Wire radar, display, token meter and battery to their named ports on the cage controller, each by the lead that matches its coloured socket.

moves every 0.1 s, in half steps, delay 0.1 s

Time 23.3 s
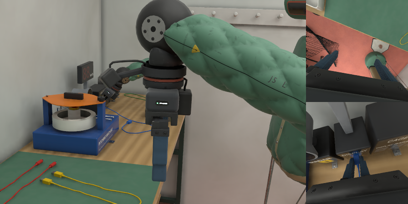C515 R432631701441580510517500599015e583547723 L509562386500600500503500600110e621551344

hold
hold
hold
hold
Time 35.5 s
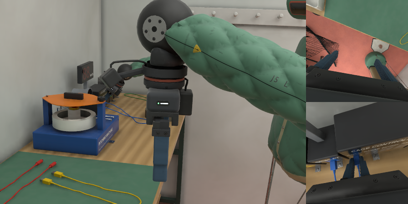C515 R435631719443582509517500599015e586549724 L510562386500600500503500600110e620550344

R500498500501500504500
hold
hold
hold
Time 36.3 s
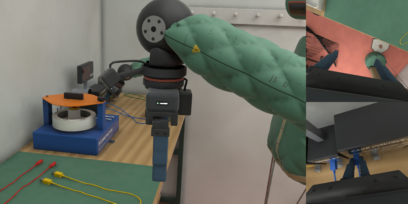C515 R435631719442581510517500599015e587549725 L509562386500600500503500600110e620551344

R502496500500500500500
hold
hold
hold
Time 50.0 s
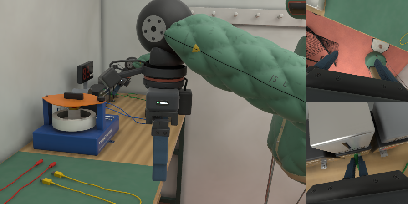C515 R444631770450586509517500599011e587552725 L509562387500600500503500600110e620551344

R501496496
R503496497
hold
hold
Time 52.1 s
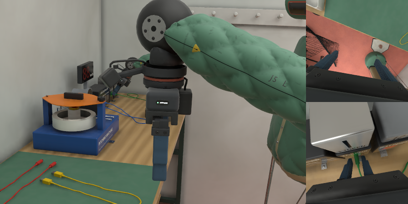C515 R444631770449586509517500598027e589552726 L509562387500600500503500600110e621551344

R531458493500498500500
R549444491500484500500
R561444489500470500503
R563462488500456500500
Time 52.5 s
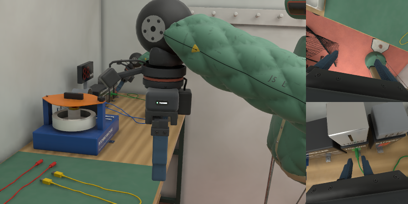C515 R453621768448586504507499600027e601551730 L510562387500600500503500600110e621551344

R557480488498448500500
R553494488498442498500
R550496487500442498504
R551498489500444500500
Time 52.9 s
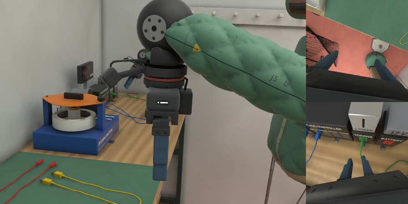C515 R463619766451586486472500596030e608553732 L510562387500600500503500600110e620551344

R555498490500442500500
R553500490500444500500e491502498
R553502490500442500500e485496495
R552504493500444500500
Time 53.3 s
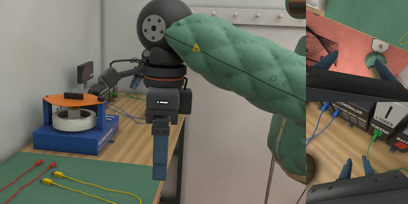C515 R475620764462586465432500574031e611554732 L510562387500600500503500600110e620550344

R552504493502444500503
R554506494502442500500
R553506497500442498505
R553508499500444498500
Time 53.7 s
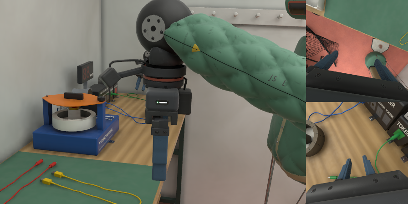C515 R486622763479586454408500540036e609555732 L509562387500600500503500600110e620551344

R553510499502444500500
R551510501502444500500
R552512503500442500500
R552512503500444500500
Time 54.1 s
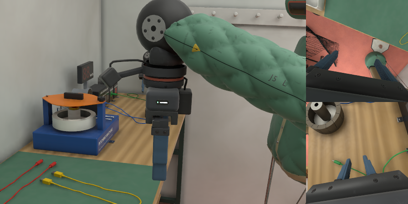C515 R495625764497586450400499505036e607556731 L509562387500600500503500600110e620551344

R550510503502444500503e476498493
R548510506502444500500e476496493
R546508504500446500504
R542504503500450500500
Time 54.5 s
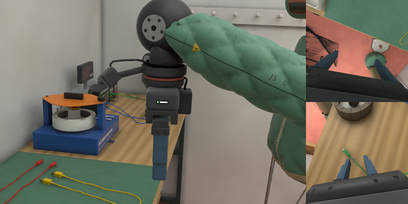C515 R505628765517587453406499465040e605556731 L509562387500600500503500600110e621550344

R533500503502456500500
R523500501502468498500
R516498499500480498500
R508496498
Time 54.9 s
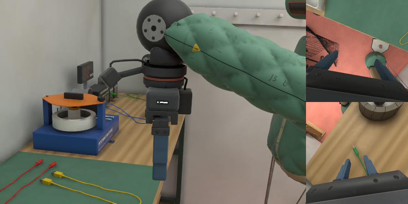C515 R511629766530587460420500440040e605556731 L510562387500600500503500600110e620551344

R504496499500498500500
hold
hold
R508502490500500500497
R513510483
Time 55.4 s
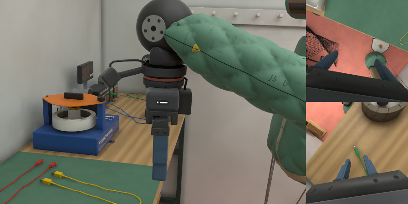C515 R512629766531586460421500438040e606556731 L509562387500600500503500600110e620551344

R519518475500498500496
R521522473500498502496
R517524476
R514526481500498500500
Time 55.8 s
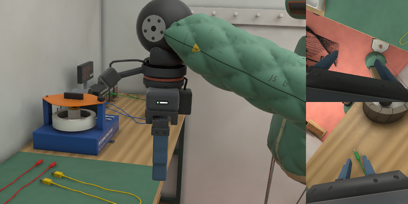C515 R515634762531587461422500437033e610557732 L509562387500600500503500600110e620551344

R508524488
R505520495
R502512498
R502504500
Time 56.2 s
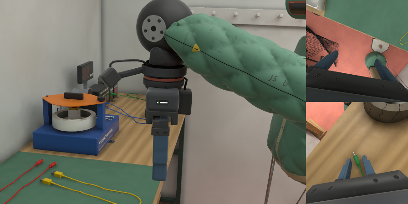C515 R516640759532586461423500437033e611558732 L509562387500600500503500600110e620551344

hold
hold
R502496498500500500467
hold
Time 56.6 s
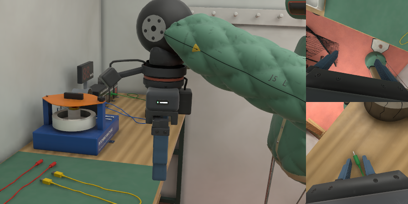C515 R516640759532586461423500437033e611559732 L509562387500600500503500600110e620551344

hold
hold
hold
hold
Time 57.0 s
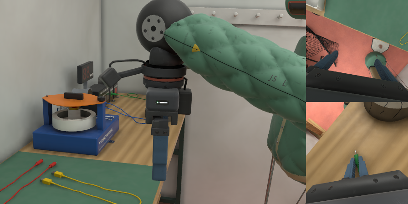C515 R516640759532586461423500437011e611559732 L509562387500600500503500600110e620551344

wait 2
R502474500
R500454498502504500500
R490450492502518500500
R477458487500534500500e494490499
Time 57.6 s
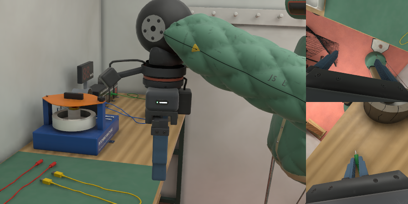C515 R516636759531587461422500437011e612558733 L509562387500600500503500600110e620551344

R466480483500546502500e487494499
R459498482500552502500e490500500
R459508482500554500500e492506500
R457504483498556500500e496504501
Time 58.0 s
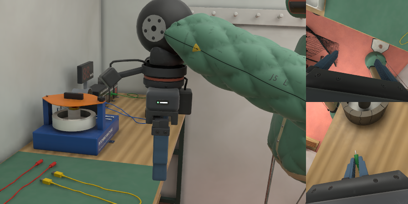C515 R508633756516587453405500468011e613557733 L509562387500600500503500600110e620550344

R457498481498556502500
R457492481500556502500
R457488481500556502500
R455486481500556500500
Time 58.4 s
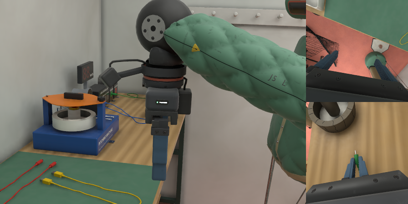C515 R500633753499587450400500503011e615557733 L509562387500600500503500600110e620550344

R455482481498556500500
R455480483498554502500
R457480483500556502500
R457478483500556502500
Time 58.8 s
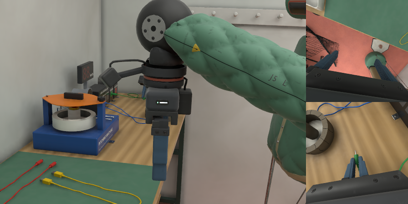C515 R490630750479586454409500542011e619557734 L509562387500600500503500600110e620550344

R458478485500556502500
R458480487500554500500
R456482487498556500500
R457484491498556502500e489490498 Le495492503
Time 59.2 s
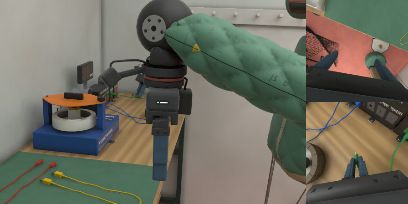C515 R479627747461586468437500578011e622557734 L510562387500600500503500600110e620550344

R459488493500556502500
R458488497500556502500
R459496501500556502500
R460502505500556502500
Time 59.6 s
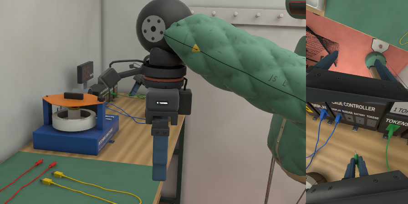C515 R471625746451586484468500595011e621556734 L509562387500600500503500600110e620550344

R455510510500556502500
R448514514500552502500
R439516513500538502500
R439516513500522500500e418490479
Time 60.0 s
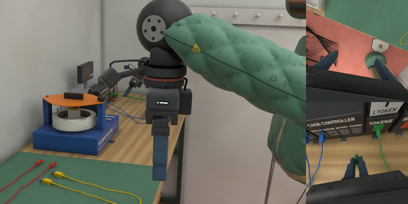C515 R461627748448585504507500600011e613555733 L509562387500600500503500600110e620550344

R457512507500510500500e433490482
R478502503
R497498503
hold
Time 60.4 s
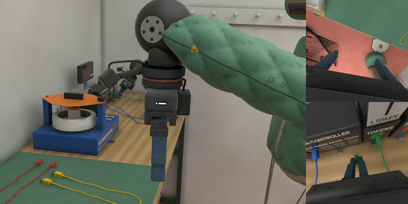C515 R451631750448585509517500598011e602553730 L509562387500600500503500600110e620551344

R502496500
hold
hold
hold
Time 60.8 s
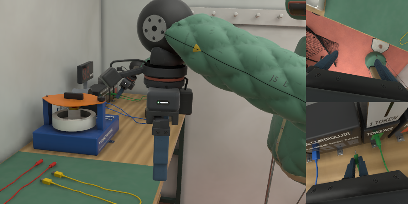C515 R451631750448585509517500599011e602553730 L510562387500600500503500600110e620551344

R504496499
hold
hold
R502496500
